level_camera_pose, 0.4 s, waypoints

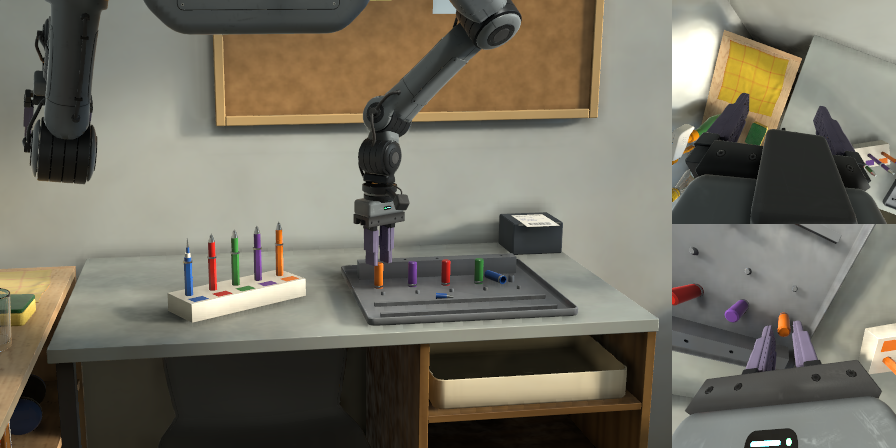R 84 512 1884, 0 100 0, -80 0 -61, 27. L -547 253 1868, -24 90 37, 94 12 30, 94. Base. Camera 579, 0 23 97, 100 0 0
R521628721500600500420500439027 L363563717476590537594512530094 B500500500

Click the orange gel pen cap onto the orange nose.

R521635721500600500421500439027 L363563717476590537594513530094
